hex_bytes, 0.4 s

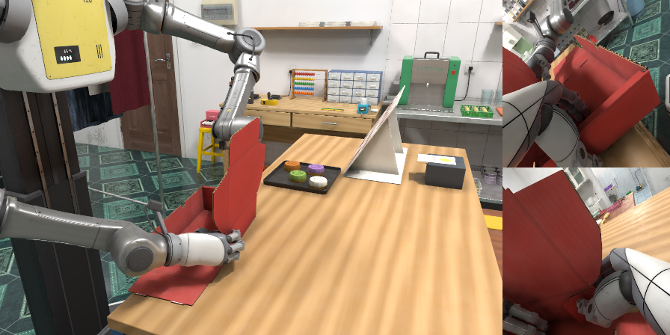R -61 461 778, 31 33 89, 94 4 -34, 3, tips 18 44 132, 25 62 134, 7 63 134, -12 63 132. L -50 495 961, 10 100 -1, 39 -3 92, 64, tips 12 -10 134, 25 -89 136, 6 -91 135, -12 -92 131. Base. Camera 1366, -1 35 94, 100 1 0

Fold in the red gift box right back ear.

8037F97FD800800800FFF80C85B7D57F37C37EA7FA7D07EF8007C77EB80480481B8008008005DC8008008008007DE7F2800800800800800800800800800
